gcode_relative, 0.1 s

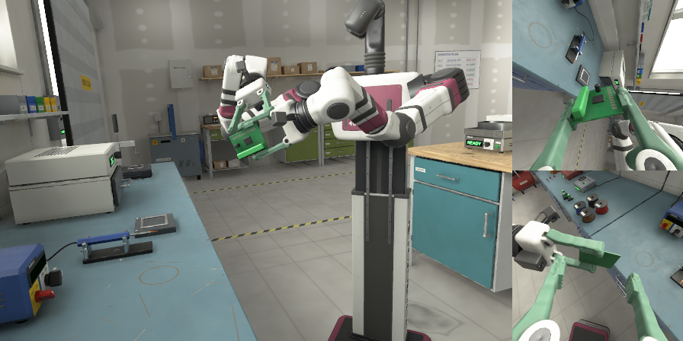R 522 -203 329, 72 27 -64, 2 -93 -37, 94. L 565 -175 292, 2 -93 -37, 16 -36 92, 59. Camera 1271 217 382, -86 -47 -20, -47 88 -6

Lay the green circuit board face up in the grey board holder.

T2 G91 G1 X-0.2 Y-0.3 Z0.8 A1.0 B-9.7 C-4.0 S51.9
